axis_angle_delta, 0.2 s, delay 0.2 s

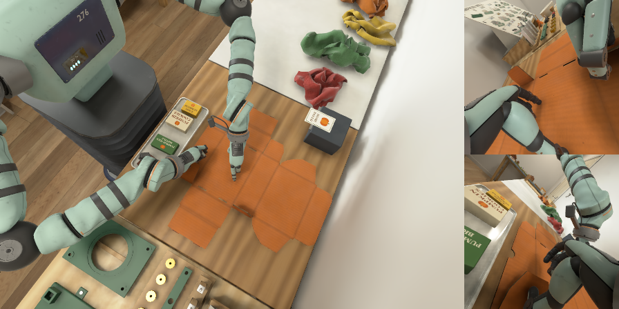R 407 -39 32, 8 21 -97, 36 91 22, 30, tips 12 9 91, 13 68 92, 5 37 62. L 515 11 12, 1 -1 -100, -57 82 -1, 56, tips 14 8 102, 14 -84 105, 6 -37 62. Base. Camera 607 -256 780, -14 36 -92, 87 48 6

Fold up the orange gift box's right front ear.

right position: 0.0 1.1 -2.2; rotation: -1.00 0.00 0.00 0.5; gripper: 3.0; thumb: 0.0 0.0 0.0; index: 0.0 0.0 -0.1; middle: 0.0 0.0 -0.1
left position: -0.2 0.1 -1.1; rotation: 0.77 0.63 0.08 1.2; gripper: 4.1; thumb: 0.4 -0.2 0.0; index: 0.2 1.0 0.2; middle: 0.0 0.0 0.0
base: 0.0 0.0 0.0
